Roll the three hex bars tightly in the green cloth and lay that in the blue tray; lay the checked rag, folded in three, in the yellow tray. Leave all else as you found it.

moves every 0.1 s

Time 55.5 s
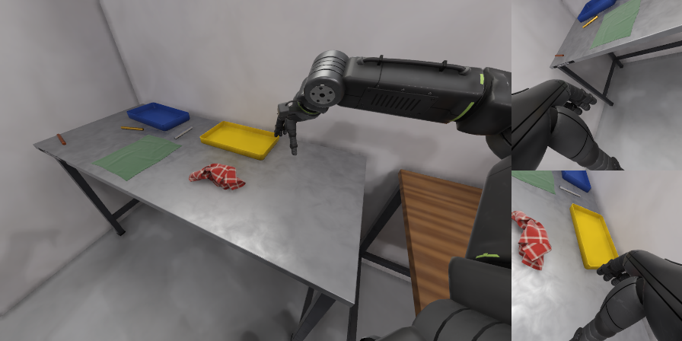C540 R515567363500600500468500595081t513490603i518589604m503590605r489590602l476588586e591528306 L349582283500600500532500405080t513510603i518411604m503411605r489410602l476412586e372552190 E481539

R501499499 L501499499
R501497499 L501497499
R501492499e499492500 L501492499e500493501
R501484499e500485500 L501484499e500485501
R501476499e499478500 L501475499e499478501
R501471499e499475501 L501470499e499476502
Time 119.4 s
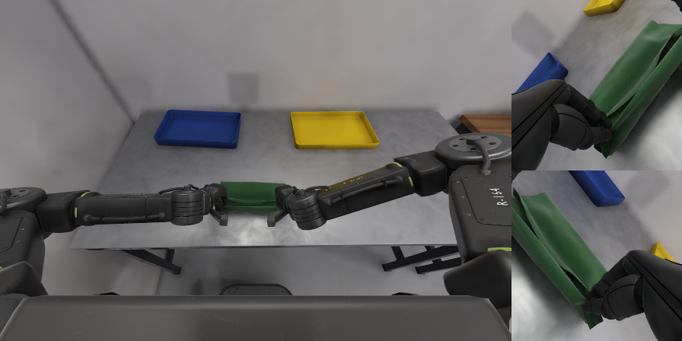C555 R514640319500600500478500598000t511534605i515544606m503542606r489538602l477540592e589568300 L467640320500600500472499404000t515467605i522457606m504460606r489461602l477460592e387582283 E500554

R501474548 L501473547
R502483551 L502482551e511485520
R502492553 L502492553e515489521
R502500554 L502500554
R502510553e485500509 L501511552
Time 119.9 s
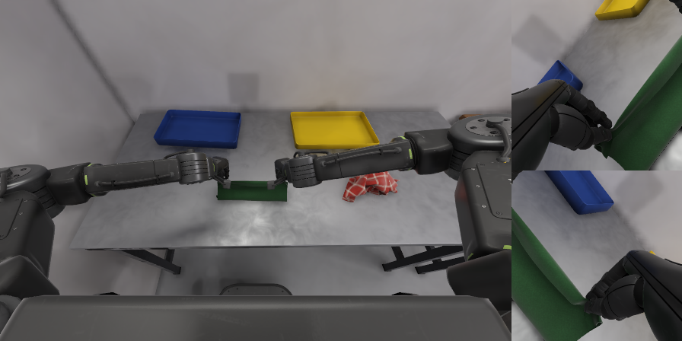C555 R515635338500600499478501598000t511534605i515544606m503542606r489538602l477540592e588560302 L468635339500600499472499404000t515467605i522457606m504460606r489461602l477460592e391577291 E500554

R502519549e482505510 L501520549
R502526542 L500525542t500482493
R501528534 L500528534
R501528525 L500528525
R501527518 L500527518
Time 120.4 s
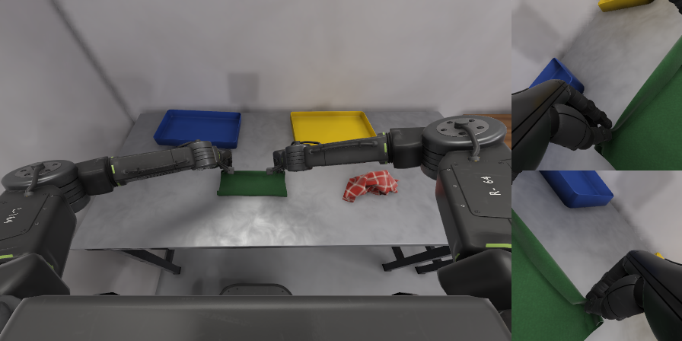C555 R515645355500600499478501598000t511534605i515544606m503542606r489538602l477540592e582563305 L468645356500600499472499404000t515467605i522457606m504460606r489461602l477460592e398580296 E500554

R502526514 L500526514
R501525511 L500524512
R501518507 L500518507
R501511503 L500511503
hold
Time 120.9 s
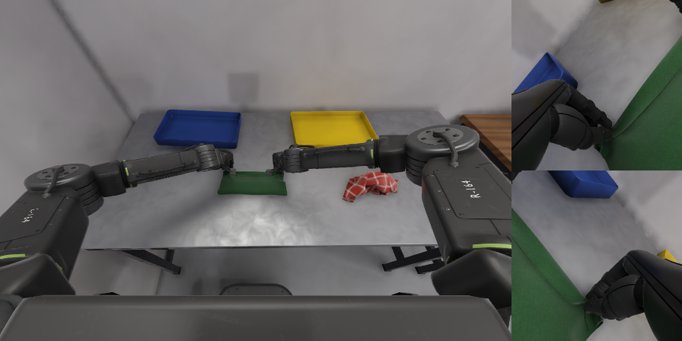C555 R516652359500600499478501598000t511534605i515544606m503542606r489538602l477540592e578569306 L468652360500600499472499404000t515467605i522457606m504460606r489461602l477460592e403583297 E500554

hold
hold
hold
Rt503516494i501489496m501496498r500502500l499502500 Lt499484494i495509497m499504498r500499501l500498500
Rt502506497i502498499m501503499r500507500l498509501 Lt499495497i496502499m499496499r500492501l499493501
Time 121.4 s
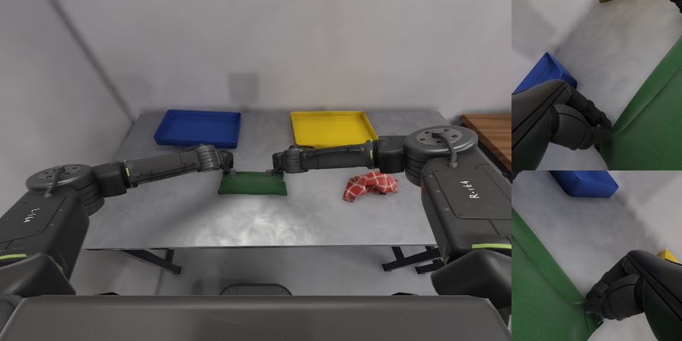C555 R516653359500600500478500598000t511534605i515544606m503542606r489538602l477540592e578569306 L468653361500600500472500404000t514466605i521456606m504460606r489461602l477460592e403584297 E500554

Rt502493499i502510501m501511500r500513501l499516501 Lt498507499i497492500m499487501r500487501l499486501
Rt501489499i502512500r499515500l500516500 Lt499512500i499488500m500486500r500486500l500482500
Rt500487500i501514500m500511500r501511500l501510499 Lt499513500i499485500m500488499l501489500
R500499499t500493500i500505499r501507500 L500499499t500507500i499493499m500493499r500494499l501495499
Ri500501499 Lt500502500i500499499m500497500l501499499
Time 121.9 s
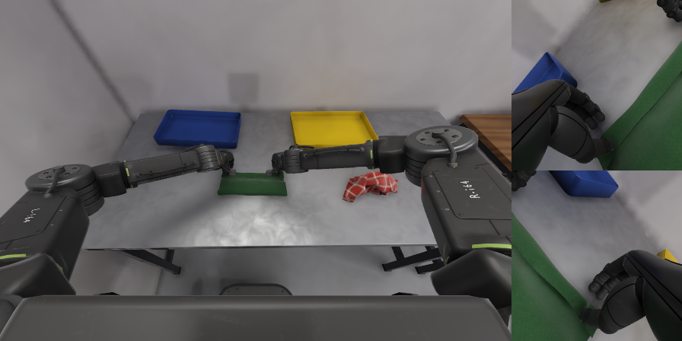C555 R516653359500600500478500598022t513522604i518557606m503556605r490556602l476558592e578569306 L468653361500600500472500404022t513478604i517443606m503444605r489445602l477443592e403584297 E500554

Rm500501500
R500489498t500496500i500504500m500504500r500505500l500505500 L500489498t500504500i500496500m500495500r500494500l500494500
R500471496t500490500i500510500m500510500r500510500l501510500e505480501 L500471496t500510500i500490500m500490500r500489500l500491500e493485503
R499459486500501500500t500485500i500514500m500514500r500511500l500515500e511474500 L499460486500499500500t500515500i500485500m500486500r500486500l500485500e486480500
R499459471500502500500t500486500i500513500m500513500r500513500l501511500e516475496 L497459471500497500500t500514500i500487500m500487500r500488500e480481494
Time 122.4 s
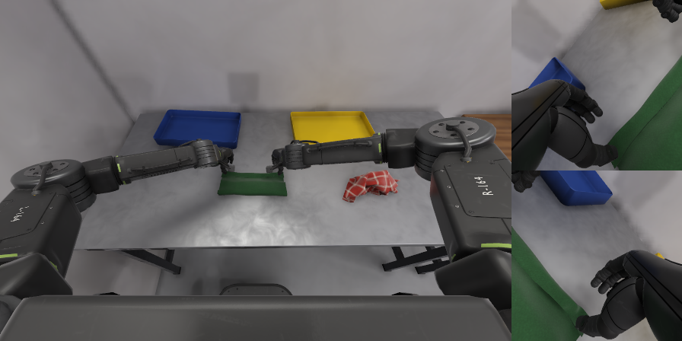C555 R516644357500600500479500598044t513511604i518568605m503568605r490566602l477571592e580565306 L468644358500600500472500404044t513489605i518432605m503432605r489432602l477429592e400580297 E500554

R498466456500503500500e518484493 L496466457500496500500r500492500
R498472447500504500500m500504500e517490492 L495473448500496500500t500504500
R498480453500504500500l500502500e512494494 L496480453500496500500
R499488469 L497489469
L499495485
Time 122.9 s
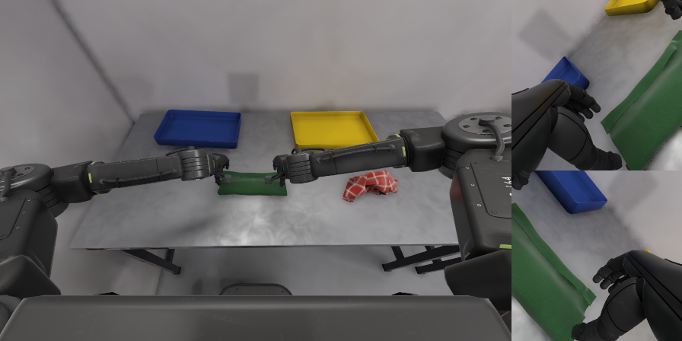C555 R515635342500600501483499599056t513505604i518573605m503574605r490574602l477575592e587560304 L466635343500600501477501403056t513495605i518427605m503426605r489426602l477426592e392577292 E500554

hold
hold
L500499498
hold
hold
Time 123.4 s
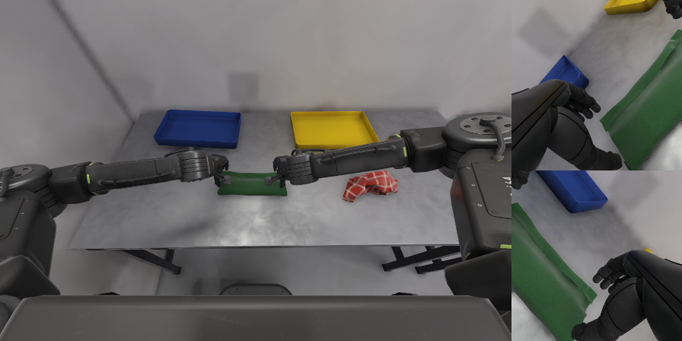C555 R515635341500600500483500599056t513505604i518573605m503574605r490574602l477574592e587560303 L466635342500600500478500403056t513495605i518427605m503426605r489426602l477426592e391577291 E500554

hold
R503516498 L502516498
R506532497 L503532498
R507540497 L503541498
R506539497e496522498 L502539498
